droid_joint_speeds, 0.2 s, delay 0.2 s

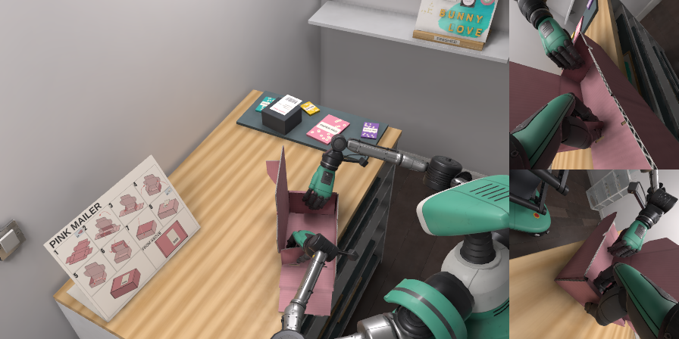R joints 89 17 -62 59 101 -84 -102, 619 -2 903, 37 21 -91, -65 75 -9, 17, tips 15 28 124, 19 60 124, 4 59 124, -12 57 122, -28 59 109. L joints 100 67 -92 130 50 -61 25, 503 174 879, 27 29 -92, -75 66 -2, 0, tips 13 -36 125, 20 -51 126, 5 -49 124, -12 -49 121, -27 -50 109. Torso joints 173. Base. Camera -221 809 2173, 60 -41 -69, -63 -77 -8

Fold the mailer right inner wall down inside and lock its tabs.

[0.06, -0.28, 0.21, -0.82, 0.32, -0.38, -0.56, 1.00, 0.000, 0.000, 0.000, 0.000, 0.000, 0.000, 0.002, -0.004, -0.006, 0.000, -0.011, -0.005, 0.000, 0.000, 0.000, 0.00, 0.00, 0.00, 0.01, 0.00, 0.00, 0.00, 1.00, 0.000, 0.000, 0.000, 0.000, 0.000, 0.000, 0.000, 0.000, 0.000, 0.000, 0.000, 0.000, 0.000, 0.000, 0.000, 0.000, 0.000, 0.000, 0.00]
